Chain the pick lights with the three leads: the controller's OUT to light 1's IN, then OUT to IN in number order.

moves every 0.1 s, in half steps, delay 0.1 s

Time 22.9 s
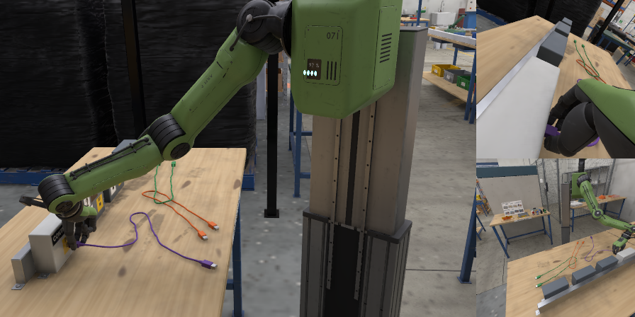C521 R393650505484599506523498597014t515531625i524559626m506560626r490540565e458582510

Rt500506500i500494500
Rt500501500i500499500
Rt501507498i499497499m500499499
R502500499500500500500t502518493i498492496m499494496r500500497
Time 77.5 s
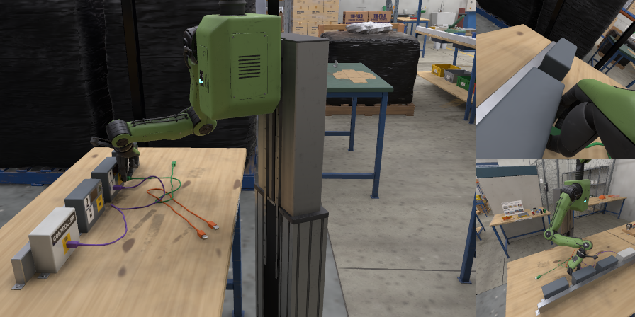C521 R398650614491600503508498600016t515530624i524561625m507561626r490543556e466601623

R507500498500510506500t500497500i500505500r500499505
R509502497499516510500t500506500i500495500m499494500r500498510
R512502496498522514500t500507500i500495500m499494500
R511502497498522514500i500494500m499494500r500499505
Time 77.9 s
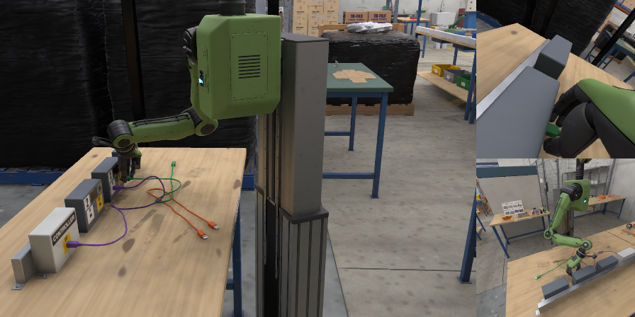C521 R400650614487599503515499599023t515527624i524565626m507566626r490541561e467602623

R509502499499514508500t500505500i500494500m500501499
Rt500504500
Rt500505499i499497499m500496499
Rt501515495i498493497m499490497r500500497
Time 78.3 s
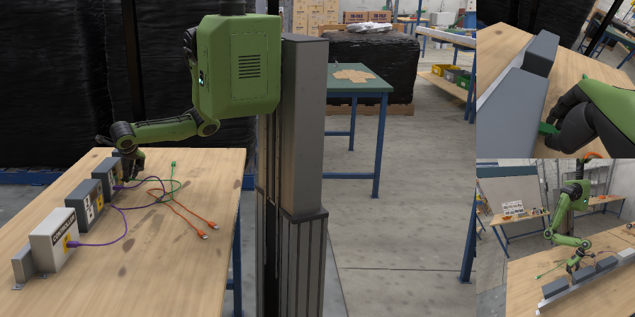C521 R401650614481598504525501597013t515533625i525559627m506562625r490540566e468602622

Rt503525489i497488494m499486494
R498500499t503527488i497486494m499487494r500500497
R492498498t503528488i497485494m499486494r500500497
R487496496r500500497
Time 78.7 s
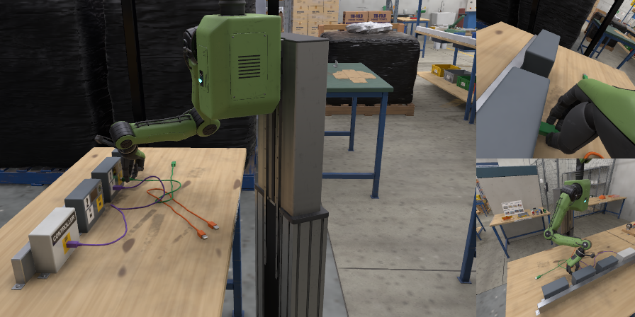C521 R401651614481598504525501597008t515535624i524559625m506558625r490540563e468602622

R480496496m500486494
R477498494497498501500r500500497
R473498493
R466496493
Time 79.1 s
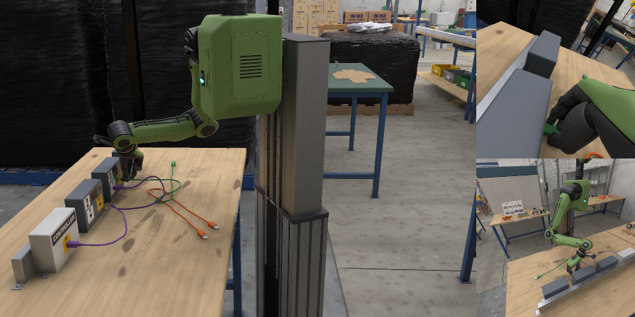C521 R400650614483598504525501597008t512536624i524559625m506559625r490540560e466603621

R461494491r500501498
R455494490496498505500
R455496490
R451494488t506525489r500501499
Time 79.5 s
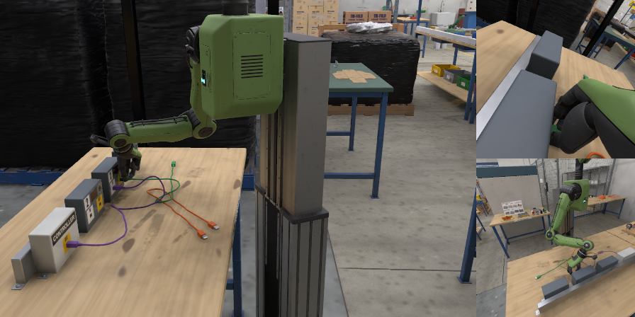C521 R398650613484599503527501596008t512537623i524560626m505560625r490541557e464604619

hold
R452494491
R452494491497494510500r500501499
hold
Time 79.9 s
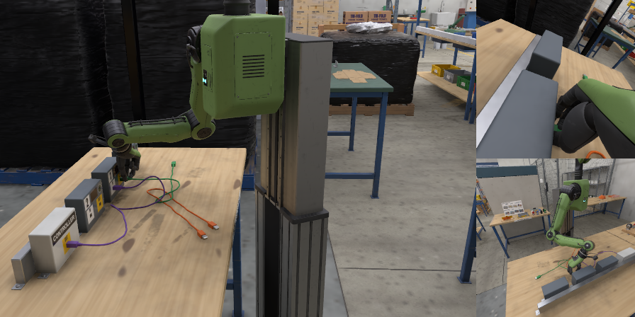C521 R398650613485599503527501596008t511538623i524561626m505561626r490542557e463604618

hold
R468498494
R482500496499494508500
R496502501500496506500
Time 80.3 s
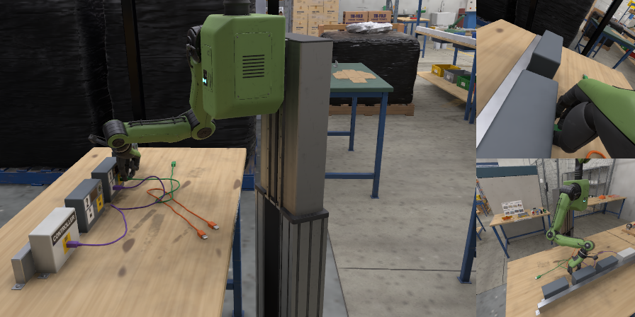C521 R398650613484599503526501596008t512539623i524562626m505561626r490543556e464603619

R507504504
R508504502501498504500
R508504503
Rt503517493i497490496m499491496r500499502
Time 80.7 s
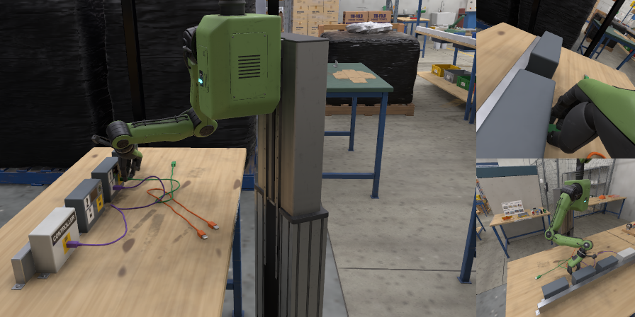C521 R399650613482598504525501597008t514537624i525560626m507559625r490543556e467602622

Rt502500499i499501499m500502499r500499505
R504502501t501489501i500509500m500511500r500496507
R504498501500500500500t501487501i500511500m500512501r500498507
R506486500501496504500t500487500i500510500m500510501r500499506
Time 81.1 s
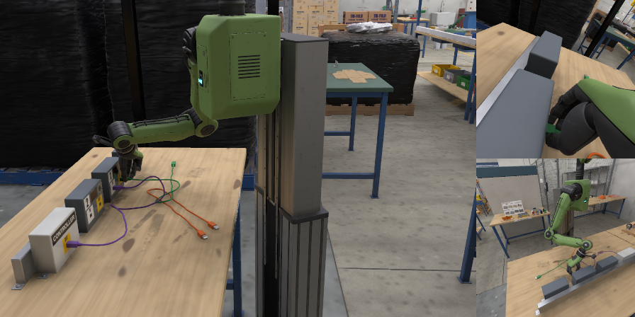C521 R400650614481598504525501597018t515531624i524564625m507564625r490540561e467602622

R511472497501492509500t500494500i499504500m500504500
R528462497502490513500t500499500m500501500
R546460496502490513500
R559472492499494510500m500499500
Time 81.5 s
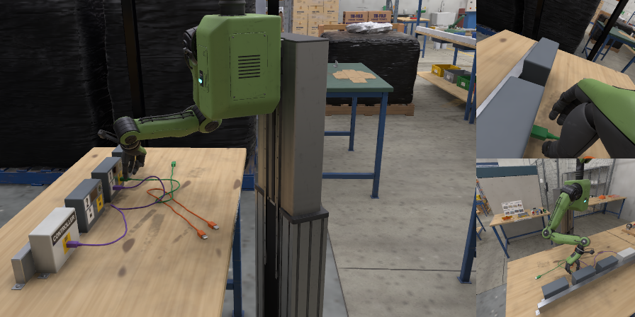C521 R403645614475597504520501598034t515522624i524571625m506571625r490540566e471599627

R561488486496498507500
R539498490494500504500
hold
hold
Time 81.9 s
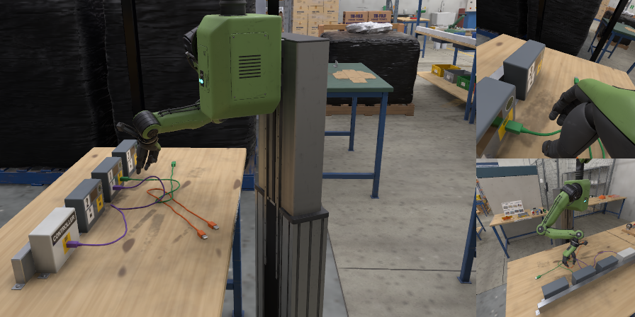C521 R414641612469595501517505598032t515523625i523571625m506570625r490540566e480593633

hold
hold
R501490498e501492498
R501472498e500474500
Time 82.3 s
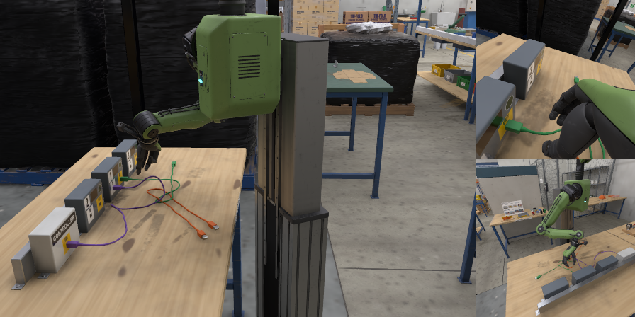C521 R413641612469595501517505598032t515523625i523571625m506570625r490540566e480593633

R500458500e500460500
R499452502e499454502
R499452502e499454502
R500458500e500456500
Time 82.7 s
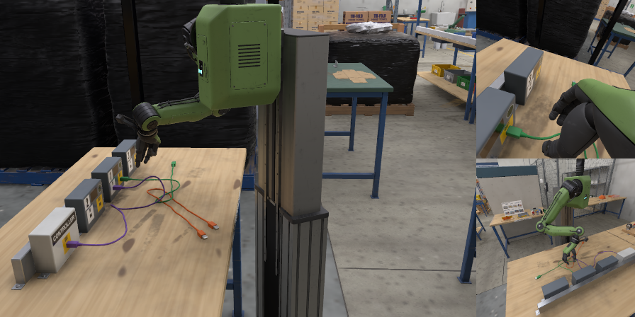C521 R413632612469595501517504598032t515523625i523571625m506570625r490540566e480583633

R500474500e503470499
hold
hold
hold
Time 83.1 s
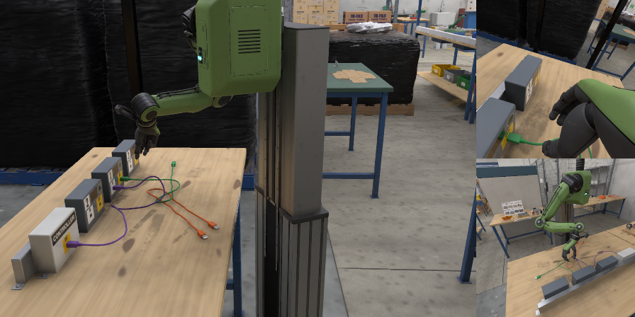C521 R413627612469595501517505598032t515523625i523571625m506570625r490540566e480579633

hold
hold
B500500494
B500500482
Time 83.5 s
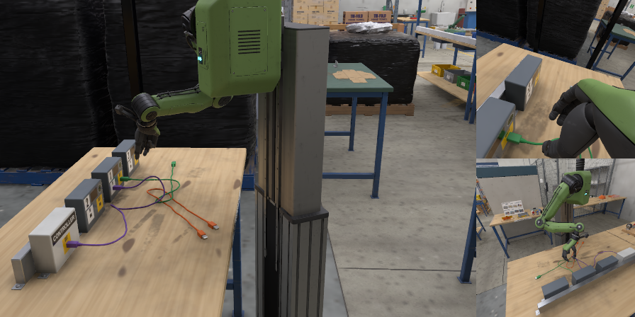C521 R414628612469595501518505598032t515523625i523571625m506570625r490540566e480580633

R502500501 B500500466
B500500452
B500500441
R502498500 B500500433
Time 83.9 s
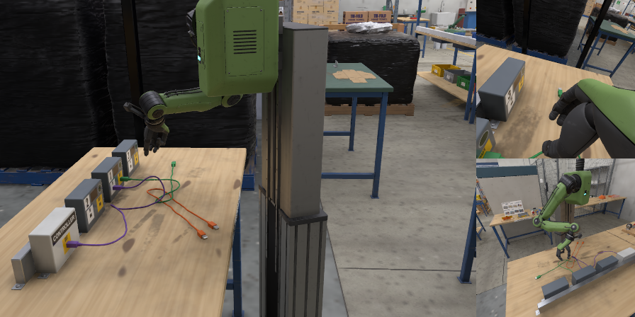C521 R422628622470595504528505596032t515523625i523571625m506570625r490540566e488579635

R502498500 B500500428
B500500426
B500500429
R500500500 B500500435
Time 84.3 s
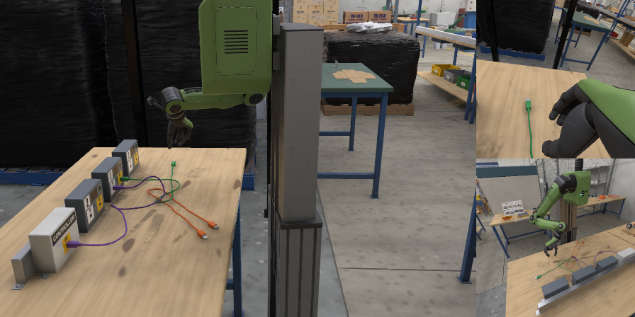C521 R442627638471595511548505588032t515523625i523571625m506570625r490540566e509579637

B500500443
B500500454
B500500467
B500500483
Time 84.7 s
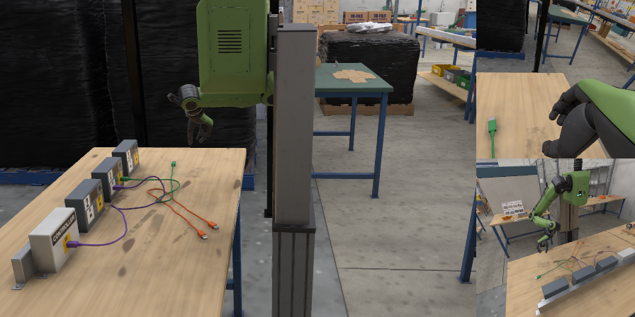C521 R459628648473595515562505579032t515523625i523571625m506570625r490540566e526579636

hold
R496498499
hold
hold
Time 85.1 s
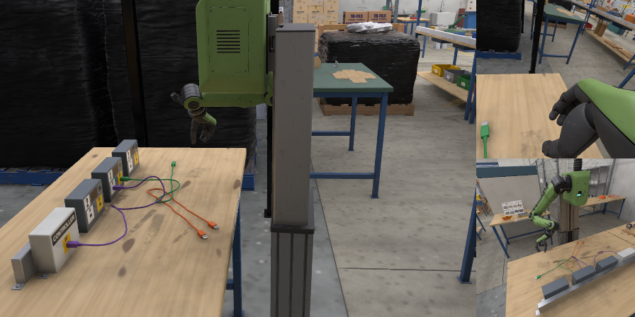C521 R460627648474595516563505578032t515523625i523571625m506570625r490540566e529579635

hold
R472522524500512498500
R444544547499524496500
R429552556497528494500
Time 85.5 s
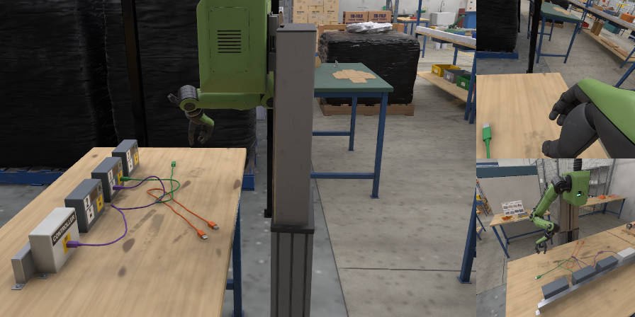C521 R454632653476596517569504572032t515523625i523571625m506570625r490540566e521585633

R429550556495530493500
R435544553495532493500
R442536548492530491500
R449528542492530491500
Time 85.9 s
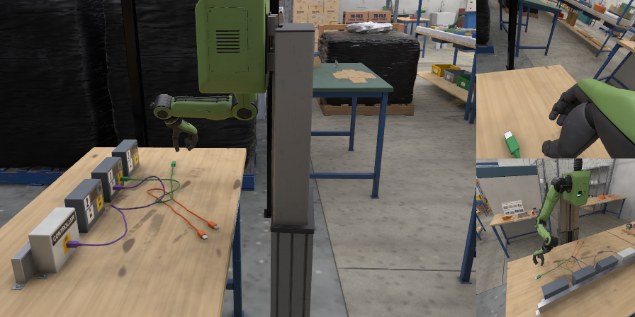C521 R442641664485597517583503556032t515523625i523571625m506570625r490540566e504590630

R452524538490530490500
R457518533490530490500
R463512528490530490500
R471506520490530490500
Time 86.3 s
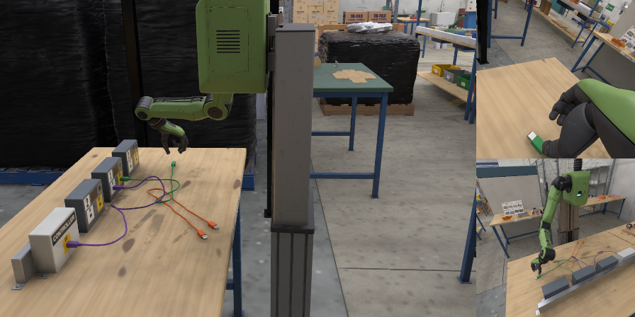C521 R432646671496599512593500536032t515523625i523571625m506570625r490540566e481590629

R478502510490530488500
R485500499489532486500
R492498489489532486500
R498492480488532482500
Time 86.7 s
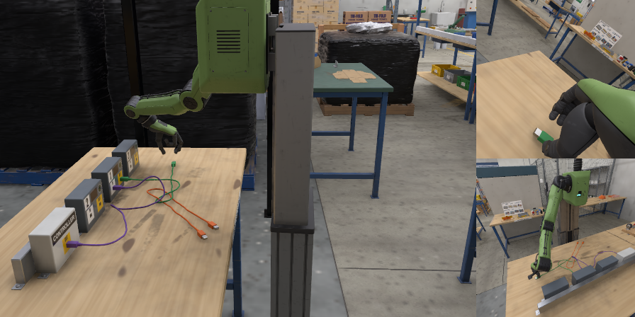C521 R428646672508600502599492511032t515523625i523571625m506570625r490540566e457579630

R503486475488530482500
R505488483491518487500
hold
R502500500500502500500
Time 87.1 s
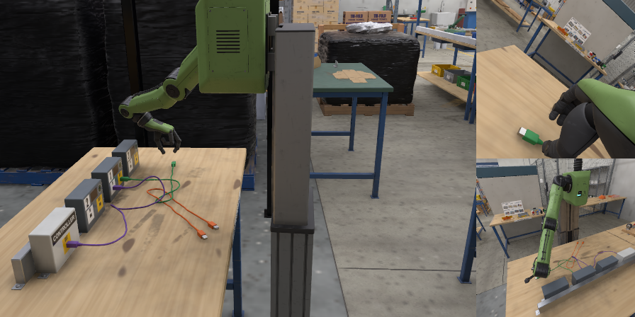C521 R428644668517598494599483498032t515523625i523571625m506570625r490540566e448572630

hold
hold
R509526504511492506500
R518548509523484512500
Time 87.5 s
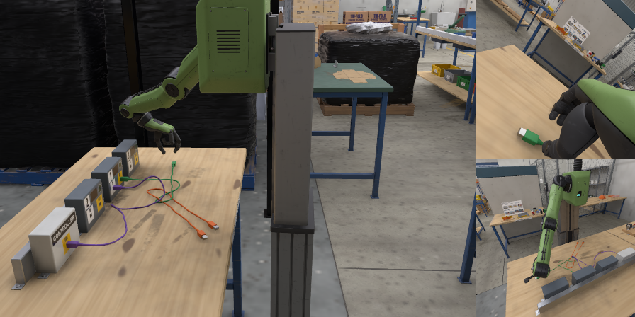C521 R428645668516599495599484497032t515523625i523571625m506570625r490540566e448572630

R521552504521484516500
R513544502515488515500t500505500i500496500m500496500
R504538501t500506500i500495500m500495500
R500528500501500504500i500495500m500495500
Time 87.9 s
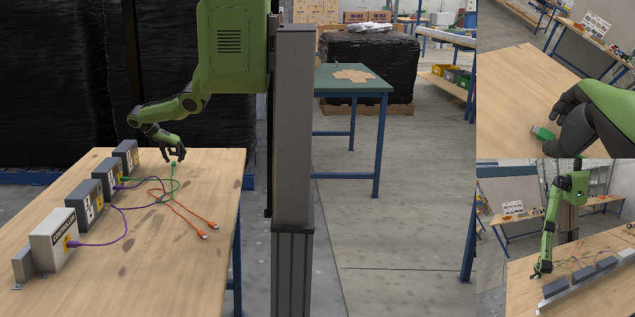C521 R432656670505599510600494506026t515526625i523568625m506567625r490540566e461584627

R496514501500500502500t500505500i500495500m500495500
Rt500505500i500495500m500495500
R502500500i500495500m500495500
Rt500505500i500495500m500495500
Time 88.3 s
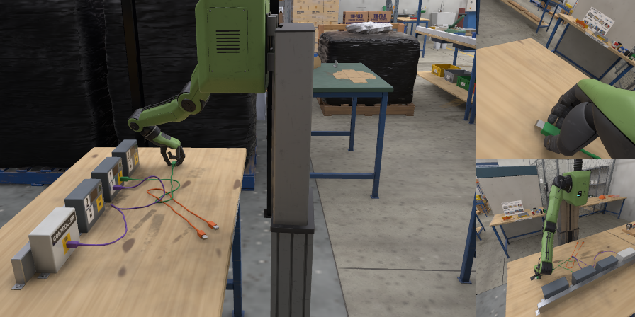C521 R431658670504599510600495506015t515532625i523562626m506561625r490540566e460583627

Rt500501500i500495500m500495500
Rt500502499i500499499m500499499
Rt501512496i499495498m499495497r500500499
Rt502524491i498491496m499491495r500500497
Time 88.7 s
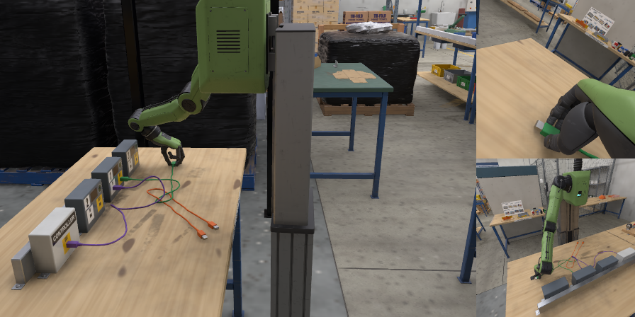C521 R432658670504599510600495506013t516532625i524560625m506560625r490540566e460583627

Rt503530488i498487495m499487494
Rt503528489i498486495r500500497
Rr500500497
hold
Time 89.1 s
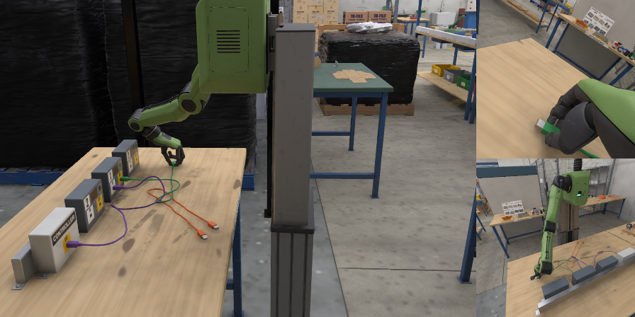C521 R432658670504599510600495506010t516534624i524560625m506559625r490540563e460583627

R500498500r500500497
R500482500500500498500
R500466500501500496500r500501497
R502470500504494501500
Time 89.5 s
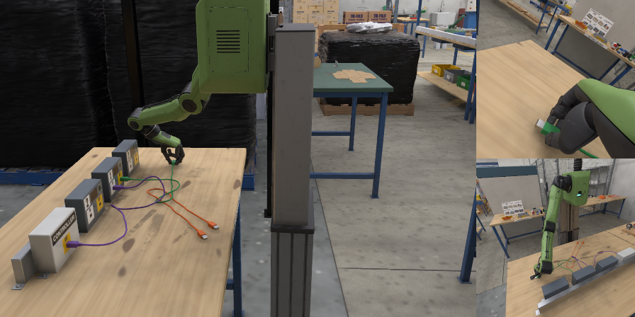C521 R431656670505599510600494506010t516534624i524560625m506559625r490540559e461584627

R505482495508486509500
R509488492510480510500r500501498
R512484490509476513500
R516480487506472511500
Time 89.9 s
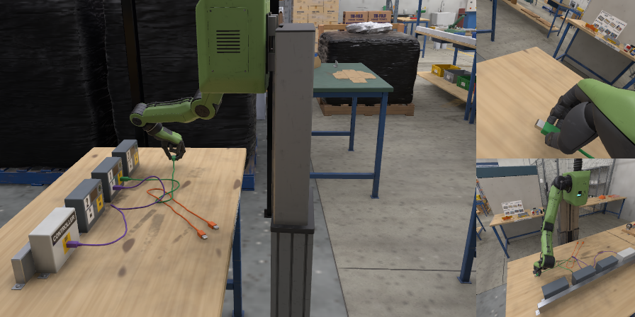C521 R433651669497599517598500520010t516534624i524560625m506559625r490542557e474589627

R519476484506470509500
R527472481506468509500
R534472477505468507500
R544470473505468505500
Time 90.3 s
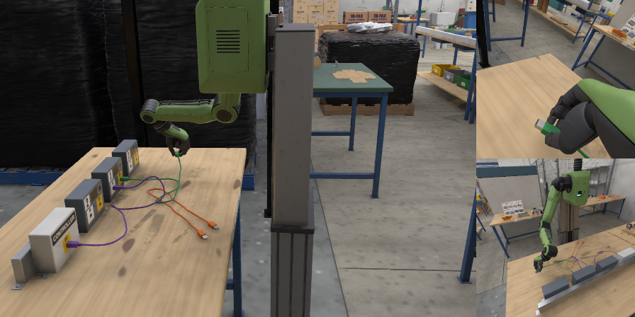C521 R437646666487597519592504539010t516534624i524560625m506559625r490542556e488592627

R546472473505470503500
R529482482502482502500
R509494494
hold
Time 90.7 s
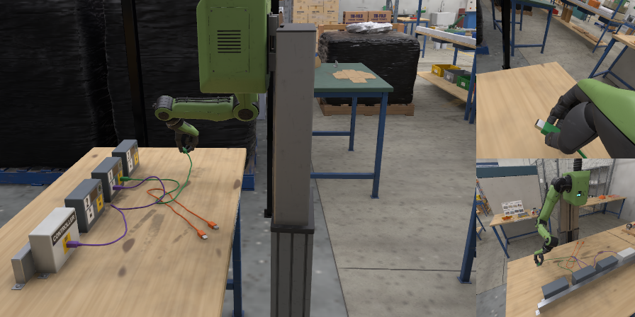C521 R445641661482596519584505555010t516534624i524560625m506559625r490542556e504591629

hold
hold
hold
R502500498
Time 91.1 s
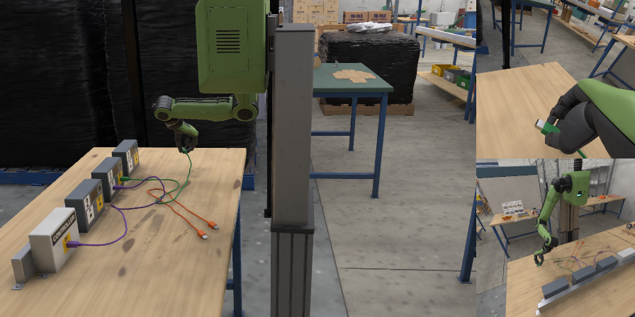C521 R444641661482597519584505554010t516534624i524560625m506559625r490542556e504591629

R502500498
hold
hold
hold
